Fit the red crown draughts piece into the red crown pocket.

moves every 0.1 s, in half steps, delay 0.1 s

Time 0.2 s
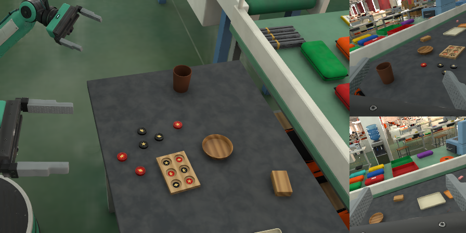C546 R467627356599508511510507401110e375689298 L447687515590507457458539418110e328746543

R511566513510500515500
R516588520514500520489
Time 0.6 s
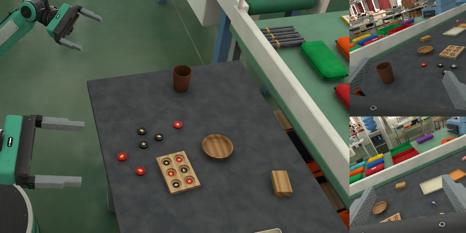C546 R471644360597520512509518402099e373694299 L447687515590507457458539418110e328746543

R517598534507496525500
R516596540503496524492e506496501
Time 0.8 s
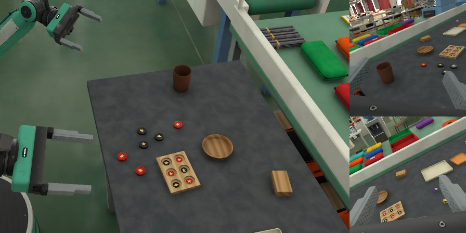C546 R473655363595528515508523403091e371696300 L447687515590507457458539418110e328746543

R515592546503494524500e512486497
R515590550501492526493e521474494
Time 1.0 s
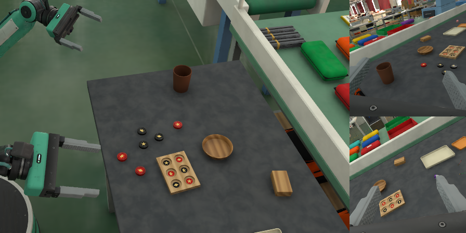C546 R475664366592535516508524403083e372696300 L447687515590507457458539418110e328746543

R512588556499490526500e531466495
R512584560497490526492e544468503
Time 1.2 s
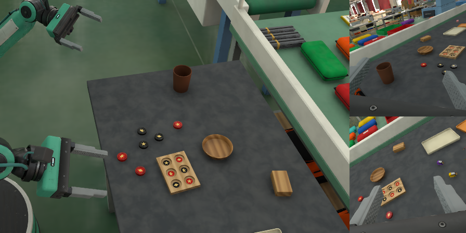C546 R478676373587546520508526404076e374693300 L447687515590507457458539418110e328746543

R510582563495490526500e556486518
R509578567493490525492e565516537
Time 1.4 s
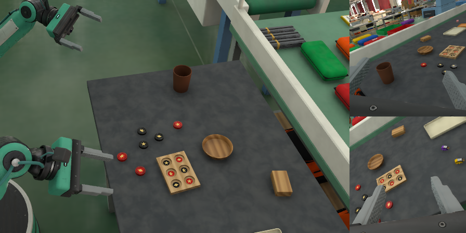C546 R480686380581554522509525404068e378690300 L447687515590507457458539418110e328746543

R507572573491488525500e569544555
R504566579489486525492e569556568
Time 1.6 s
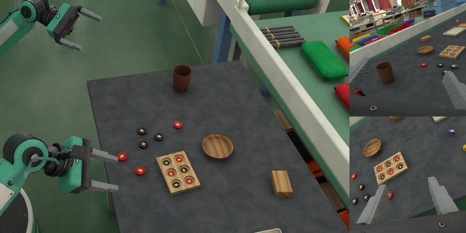C546 R481695387574563523510524403060e385691303 L447687515590507457458539418110e329746543

R502562583487486525500e572554578
R499558586485484525494e572546582
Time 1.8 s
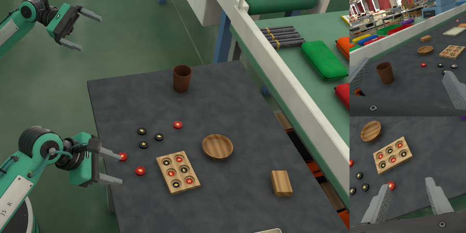C546 R482703396567571524513521403052e393697310 L447687515590507457458539418110e329746543

R497552590485484525500e570538586
R493548590484484522500e567530591
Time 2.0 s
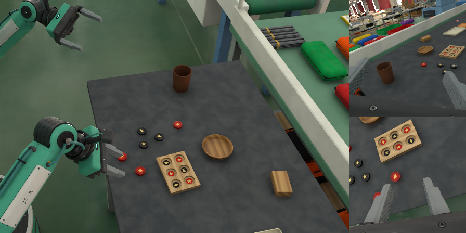C546 R482709406558578524517516403046e401703319 L447687515590507457458539418110e329746543

R489544589480484522500e563524593
R487542591480484522500e561518595
